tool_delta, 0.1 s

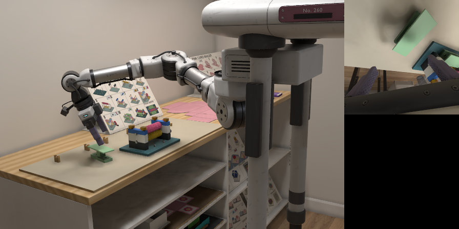R -272 403 1398, 37 92 14, -5 -13 99, 110. Base. Camera 1381, -1 23 97, 100 4 0

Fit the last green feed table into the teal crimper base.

R533498503489485472500 B500500500
